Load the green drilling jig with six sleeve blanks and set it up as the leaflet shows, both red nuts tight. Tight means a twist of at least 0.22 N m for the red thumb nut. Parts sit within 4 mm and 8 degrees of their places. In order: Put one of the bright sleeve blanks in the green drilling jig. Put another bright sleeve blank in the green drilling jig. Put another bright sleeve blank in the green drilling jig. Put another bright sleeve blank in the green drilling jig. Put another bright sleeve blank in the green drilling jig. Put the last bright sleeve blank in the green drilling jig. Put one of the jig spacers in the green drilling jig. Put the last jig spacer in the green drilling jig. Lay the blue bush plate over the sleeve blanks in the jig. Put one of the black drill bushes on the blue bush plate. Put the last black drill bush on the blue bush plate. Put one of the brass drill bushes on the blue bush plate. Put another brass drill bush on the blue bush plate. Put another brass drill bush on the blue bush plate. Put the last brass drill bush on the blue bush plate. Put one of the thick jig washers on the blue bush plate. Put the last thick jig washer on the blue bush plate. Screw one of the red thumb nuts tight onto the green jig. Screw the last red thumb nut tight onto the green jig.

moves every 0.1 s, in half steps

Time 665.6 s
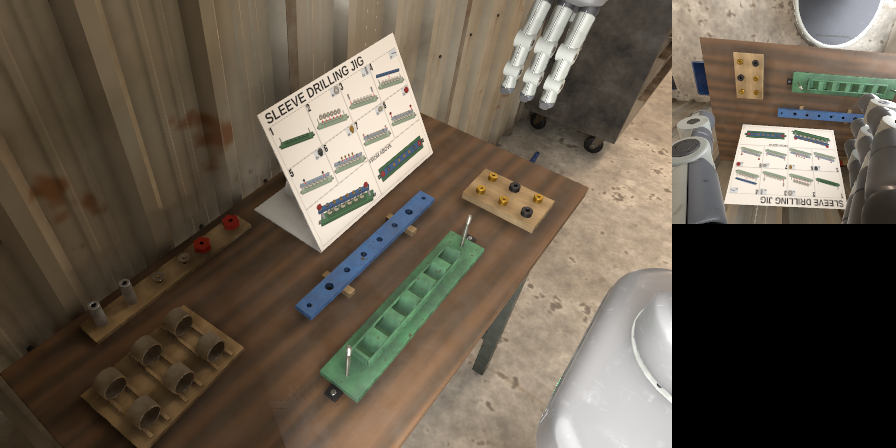C546 R587597434500600500438500421152t500408676i530590678m500590678r470590678e607494343

hold
Ri500503499r500503499
Ri500513494r500513494
Ri500520490r500520490
Ri500528482r500528482
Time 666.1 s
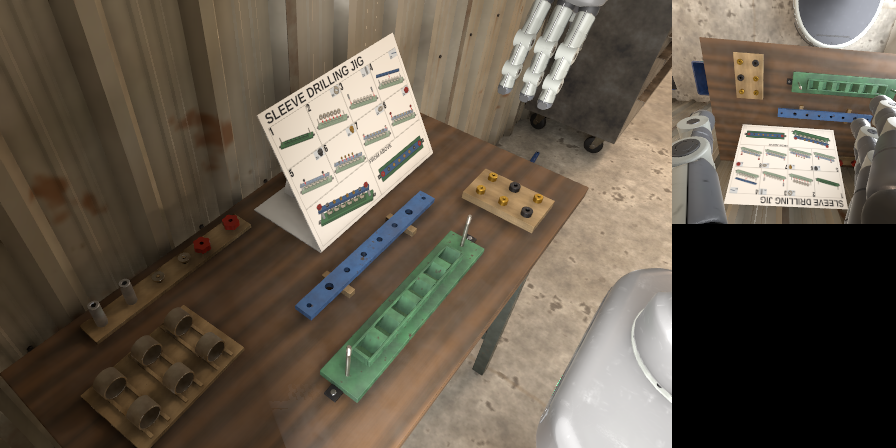C546 R587597434500600500438500421152t500408676i530605672m500590678r470605672e607494343

Ri500522485r500522485
Ri500515489r500515489
Ri500508494r500508494
hold
hold
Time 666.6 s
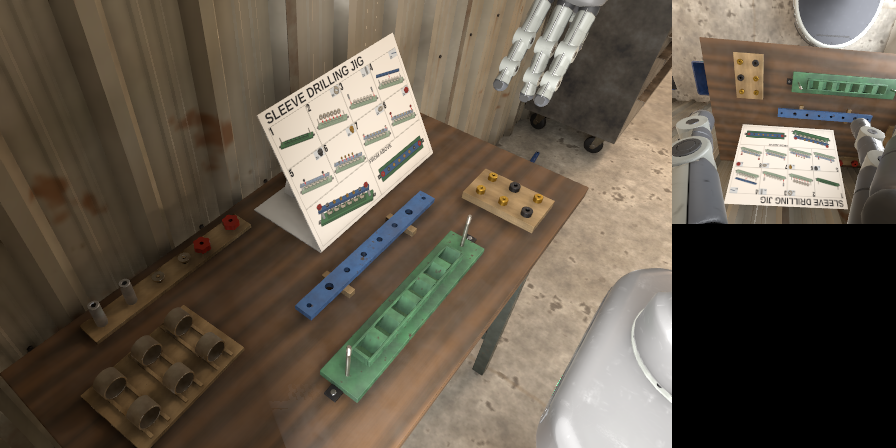C546 R587597434500600500438500421152t500407676i530624657m500590678r470624657e607494343

B503500506
B510500521
R496500500 B519501538
B524501549
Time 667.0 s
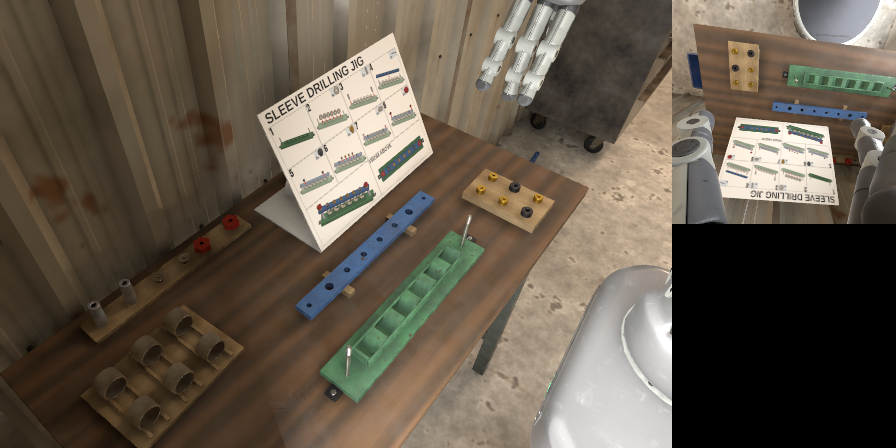C546 R576597434499600500443500418152t500407676i530624658m500590678r470624658e601494345

B524501548
B519501537
B510500520
hold
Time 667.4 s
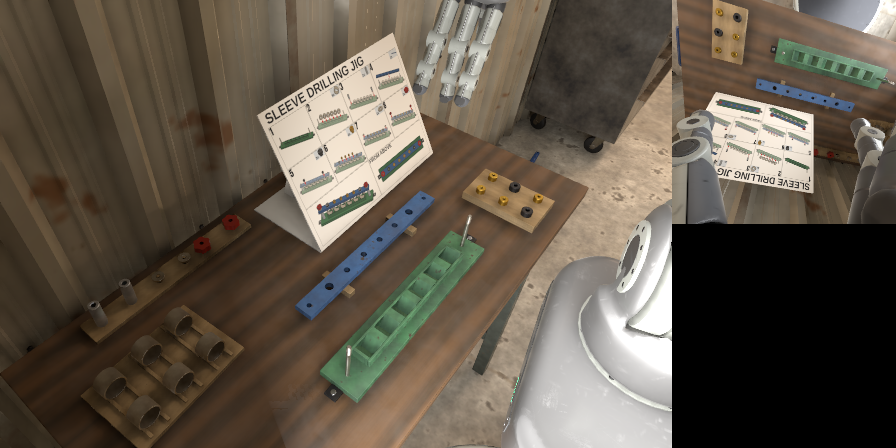C546 R554597435500600500453500412152t500407676i530624658m500590678r470624658e590494349

R507500500
hold
hold
R497500499
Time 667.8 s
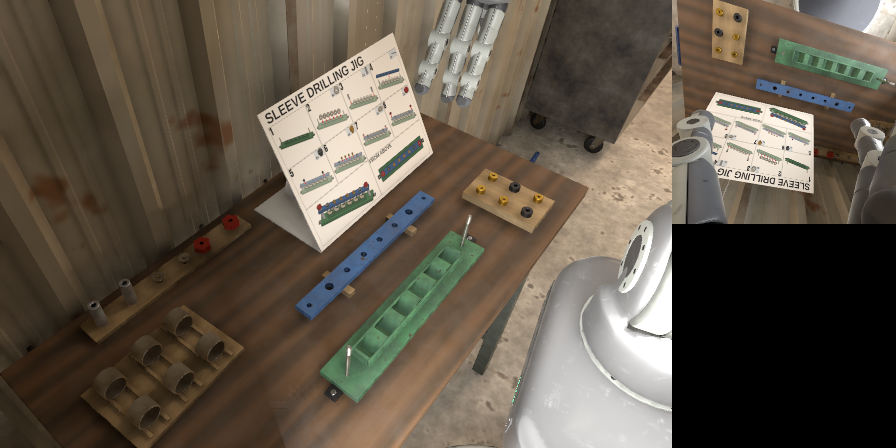C546 R555597435500600500453500412152t500407676i530624658m500590678r470624658e590494349

hold
hold
hold
hold
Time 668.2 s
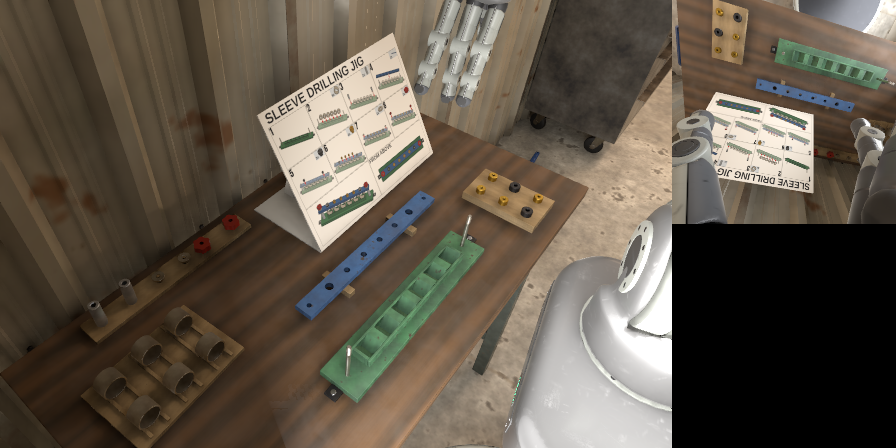C546 R555597435500600500453500412152t500407676i530624658m500590678r470624658e590494349

R500506500
R500518500e500518500
R500534500e499536498
R500546500e500544500
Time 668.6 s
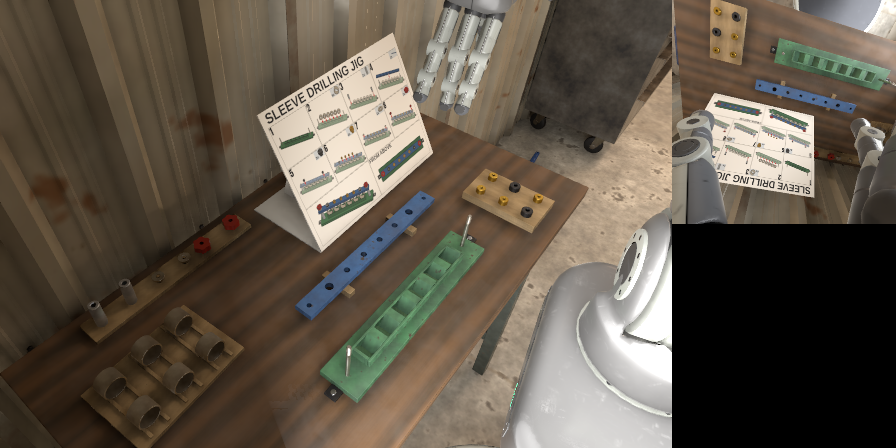C546 R555601435500600500453500412152t500407676i530624658m500590678r470624658e590498349

R500550500e502542503
R500546500e502540503
R500538500e500538500
R500538500e499538498
